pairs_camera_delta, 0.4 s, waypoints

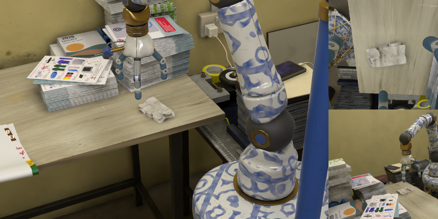R -66 -79 1543, 4 84 54, 6 -54 84, 127, tips 0 -72 147, 62 36 147, -62 36 147. Camera 1648, -4 -84 -54

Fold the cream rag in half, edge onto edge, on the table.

position x=+15 y=-21 z=-59 rotation rx=-0.1 ry=+0.1 rz=+0.0 grip=+15 thumb thumb_x=+0 thumb_y=-9 thumb_z=+0 index index_x=+9 index_y=+5 index_z=+0 middle middle_x=-9 middle_y=+5 middle_z=+0
